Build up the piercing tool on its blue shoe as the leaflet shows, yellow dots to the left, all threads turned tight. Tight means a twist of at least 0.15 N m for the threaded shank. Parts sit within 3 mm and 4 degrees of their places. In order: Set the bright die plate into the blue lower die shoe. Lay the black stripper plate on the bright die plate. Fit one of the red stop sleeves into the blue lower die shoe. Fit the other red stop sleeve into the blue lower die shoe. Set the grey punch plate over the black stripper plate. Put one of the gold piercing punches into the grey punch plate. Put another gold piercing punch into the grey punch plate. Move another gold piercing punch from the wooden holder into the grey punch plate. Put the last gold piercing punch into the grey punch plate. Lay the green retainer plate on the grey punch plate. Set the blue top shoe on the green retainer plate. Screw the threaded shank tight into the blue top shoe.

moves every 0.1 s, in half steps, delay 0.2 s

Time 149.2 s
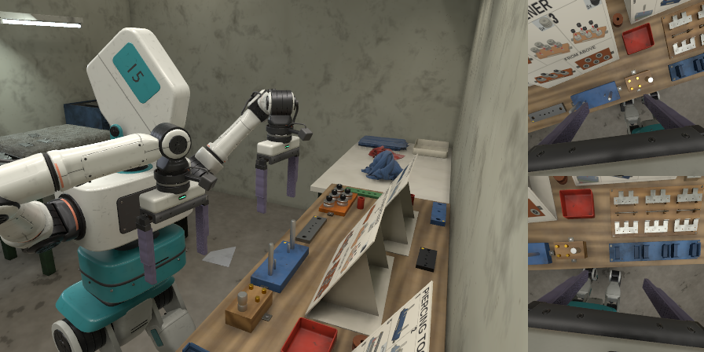C519 R459612420500600500441500420128e397557378 L512603483500600500441500419128e501549556

hold
R500496500 L500496500
R500484500e500484500 L500484500e500484500
R500468500e500468500 L500468500e500466500
R500458500e500458500 L500456500e500458500
R500450500e499456502 L500450500e499456497
R500450500e499456502 L500452500e499458497
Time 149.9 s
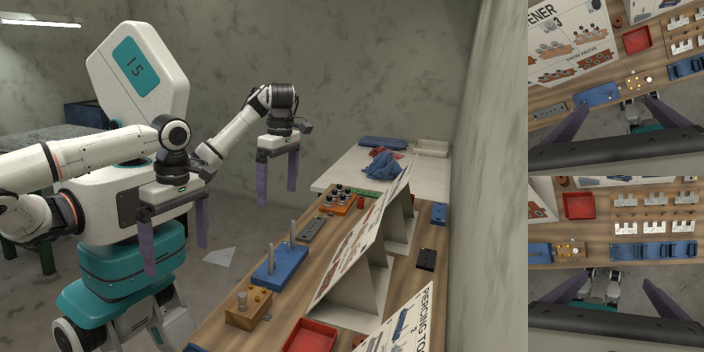C519 R459604420500600500441500420128e397551378 L512595483500600500441500419128e501543556

R500458500e500460500 L500458500e500460500
R500460500e500460500 L500460500e500460500
R500460500e500460500 L500460500e500460500
R500462500e500460500 L500462500e500460500
R500462500e500462500 L500462500e500460500
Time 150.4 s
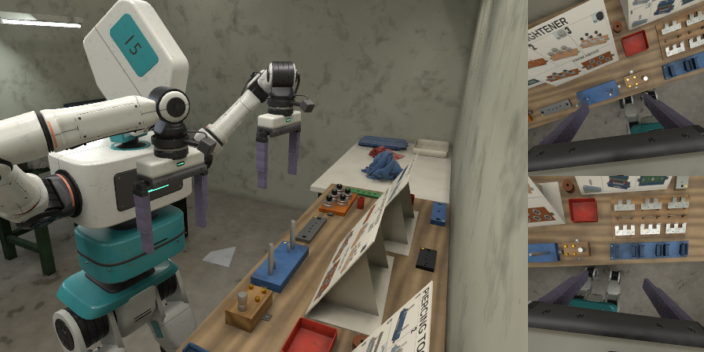C519 R458593420500600500441500420128e397539378 L512584483500600500441500419128e501531556

R500464500e501462498 L500464500e500462500
R500474500e501464496 L500474500e503464503
R500488500 L500488500
hold
hold
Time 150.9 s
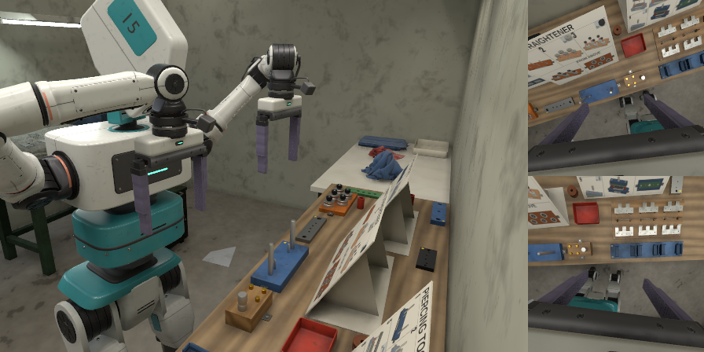C519 R458585420500600500441500420128e397530378 L512576483500600500441500420128e501522556

hold
hold
hold
R500500500 L500500500 B508500502
B521500507
B536500512
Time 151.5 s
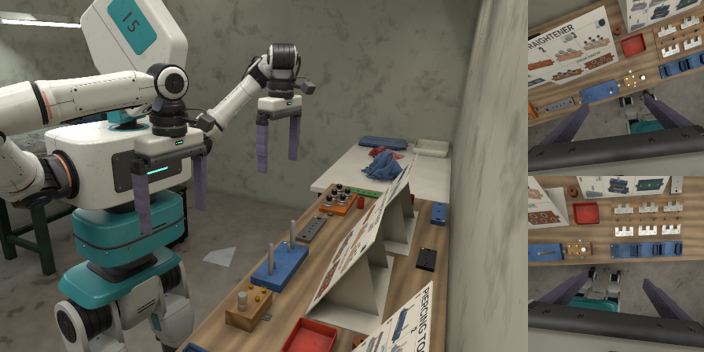C519 R459585419500600500441500419128e398530377 L512576483500600500441500419128e502522555

B548501515
B554501517
B553501517
B547501515
B536500512
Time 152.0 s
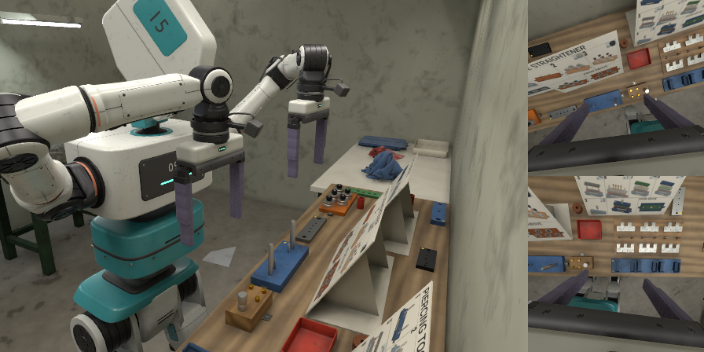C519 R488586407500600500446500416128e426530362 L537576473500600500446500416128e519522547

B522500508
hold
hold
hold
hold
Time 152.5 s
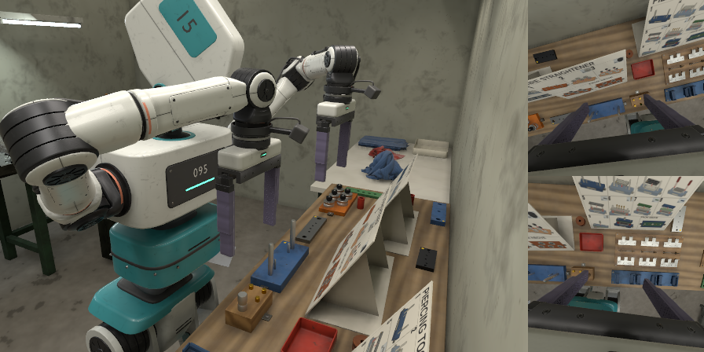C519 R496585404500600500448500415128e438530357 L543576471500600500448500415128e527522543

hold
hold
hold
hold
hold
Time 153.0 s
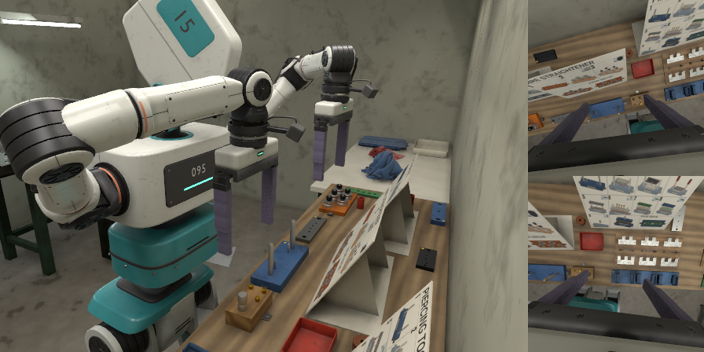C519 R495585404500600500448500415128e438530357 L543576471500600500448500415128e527522543

R502506488500510500460 L508504496
R502512475502522501460 L518508492e516512491
R507520456501536503460 L532516482e526520480
R511528438503552503460 L547524474
R512538419503568503470 L559530470
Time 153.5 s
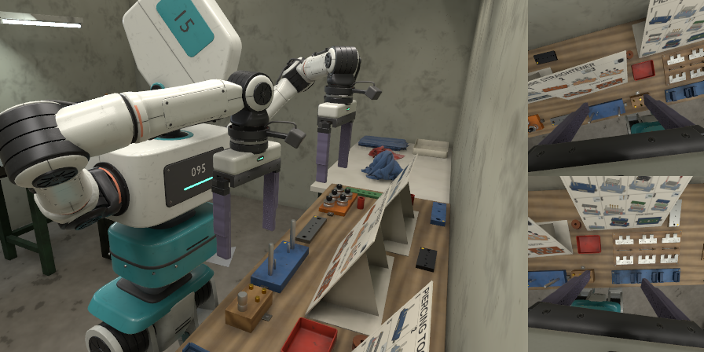C519 R496588398499600501434500425098e436532355 L547578469500600500448500415128e530524541

R513544405504580501500e469524474 L565532466
R513546398506586502500e468524476 L563530467
R514548397506586502500e471526479 L554524475
R514548397504586499500e473528480 L538518482
R512546394505588498500e473526482 L523510489
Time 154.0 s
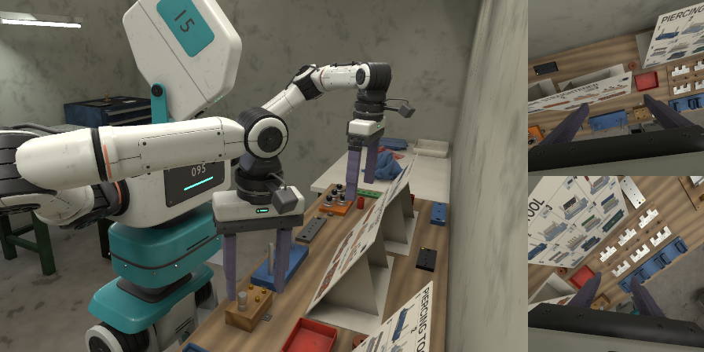C519 R501601370499600508400499499068e429539348 L565586461499600500448500415128e536528530

R512546396505588498500 L508504494
R512548396503588497500
R514548395503588497500
R514548395502588494500
R516546395500588494500e500518494
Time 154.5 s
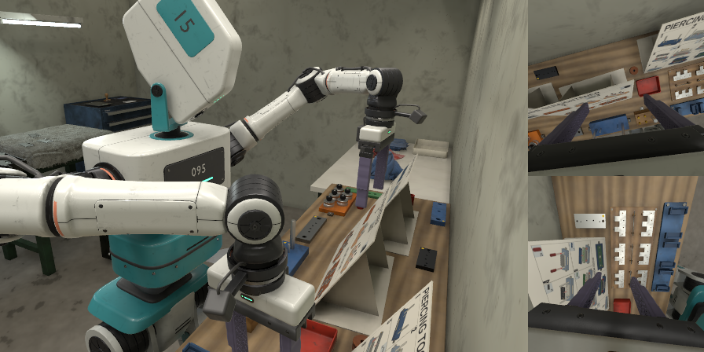C519 R505613343508599510428499569068e424547344 L567587460500600500448500415128e537529528

R516546397500588494500e508514496
R517554398500588494500e513532492
R519562400498586493500e522540491
R518576413498576493500
R517588430496562494500
